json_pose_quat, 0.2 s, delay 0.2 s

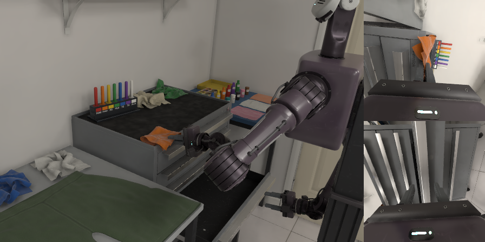R 194 -150 645, 98 -1 -20, -20 0 -98, 50. L 521 185 979, 97 -1 -23, 23 0 97, 4. Base. Camera -105 1159 1545, 48 -79 -39, -84 -54 7
{"right": {"position": [0.194, -0.150, 0.645], "rotation": [0.444, -0.546, 0.549, -0.450], "gripper": 0.050}, "left": {"position": [0.521, 0.185, 0.979], "rotation": [0.441, 0.557, 0.552, 0.436], "gripper": 0.004}, "base": [0.000, 0.000, 0.000]}

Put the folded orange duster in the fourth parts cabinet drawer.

{"right": {"position": [0.198, -0.163, 0.671], "rotation": [0.436, -0.553, 0.556, -0.441], "gripper": 0.047}, "left": {"position": [0.501, 0.181, 0.997], "rotation": [0.434, 0.577, 0.551, 0.418], "gripper": 0.000}}
